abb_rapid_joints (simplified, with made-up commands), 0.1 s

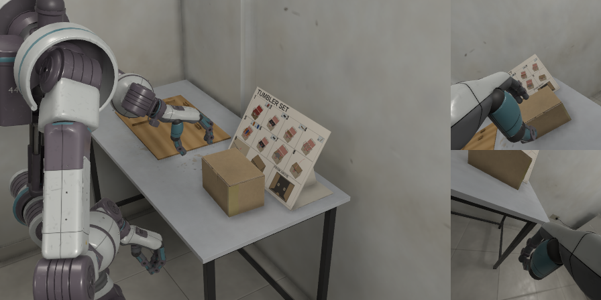R joints -21 45 -48 128 -37 -77 96, 170 -195 683, 1 -1 -100, 90 -43 1, 0, tips 19 55 149, 33 61 153, 5 63 154. L joints 52 27 -83 140 -6 -108 80, 415 -59 981, 24 -3 -97, -97 6 -25, 70, tips 21 -12 153, 34 -103 155, 9 -103 155. Torso joints 554. Base. Camera -301 -1492 1926, 43 74 -52, 86 -51 -1
T_ROB_R: MoveAbsJ [-20.5,44.9,-48.2,128.3,-37.3,-77.3,96.5], v10, fine, tool0;
T_ROB_R: g_MoveTo 0.0;
T_ROB_R: Set_thumb [18.8,55.0,148.5];
T_ROB_R: Set_index [33.0,61.3,153.4];
T_ROB_R: Set_middle [4.5,62.9,153.6];
T_ROB_L: MoveAbsJ [52.3,26.9,-83.3,139.6,-6.0,-108.3,80.4], v10, fine, tool0;
T_ROB_L: g_MoveTo 70.4;
T_ROB_L: Set_thumb [21.2,-12.3,153.0];
T_ROB_L: Set_index [33.5,-102.9,154.6];
T_ROB_L: Set_middle [9.5,-103.2,154.7];
Set_torso [554.0];
Set_base [0.0,0.0,0.0];

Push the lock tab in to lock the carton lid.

T_ROB_R: Set_thumb [18.9,47.6,150.4];
T_ROB_R: Set_index [32.6,65.6,155.1];
T_ROB_R: Set_middle [4.6,64.2,154.1];
T_ROB_L: MoveAbsJ [52.3,26.6,-83.2,139.7,-5.8,-108.8,80.2], v30, fine, tool0;
T_ROB_L: g_MoveTo 70.2;
T_ROB_L: Set_thumb [21.4,-12.2,153.0];
T_ROB_L: Set_index [33.5,-103.2,154.6];
T_ROB_L: Set_middle [9.4,-102.7,154.7];
